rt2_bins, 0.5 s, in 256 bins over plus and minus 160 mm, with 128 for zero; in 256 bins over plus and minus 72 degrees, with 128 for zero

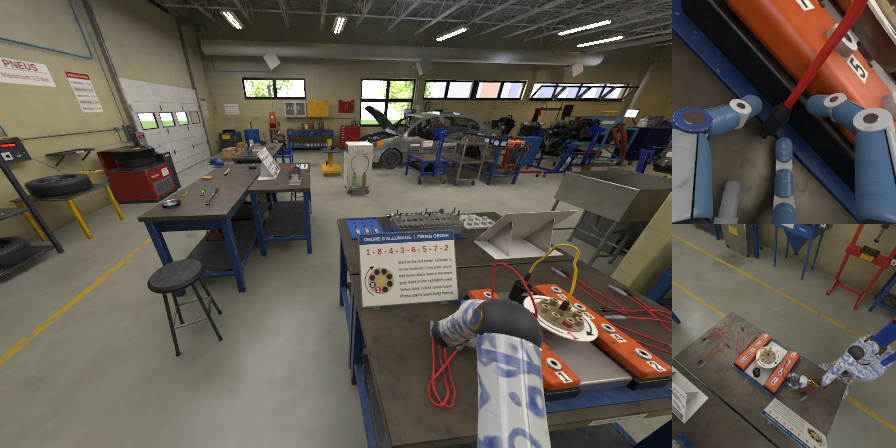R 687 -206 39, 57 -70 -44, -74 -67 9, 47, tips 0 -32 147, 28 16 146, -27 16 147. Base. Camera 29 174 752, 86 22 -46, 25 -97 0

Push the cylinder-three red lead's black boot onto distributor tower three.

0 128 128 128 128 128 128 215 128 140 128 119 123 128 138 122 128 128 128 128
